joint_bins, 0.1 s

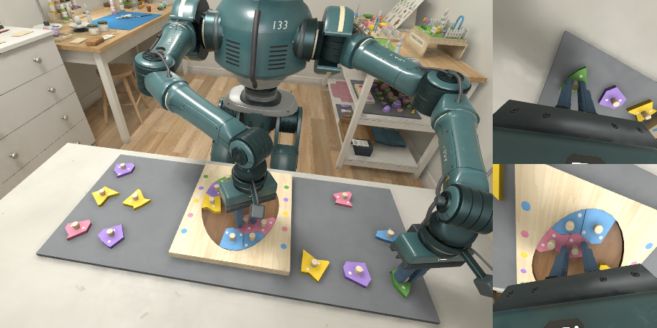R joints 86 -4 -98 57 -89 82 -152, 517 59 44, 0 -1 -100, 55 -84 1, 24. L joints 84 45 -95 56 -87 79 -154, 574 398 34, 0 -1 -100, 27 -96 1, 12. Torso joints 307. Base. Camera 885 113 529, -75 -12 -65, -19 98 4

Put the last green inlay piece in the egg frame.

131 130 130 131 130 131 129 57 132 130 129 131 128 132 131 1 128 128 128 128
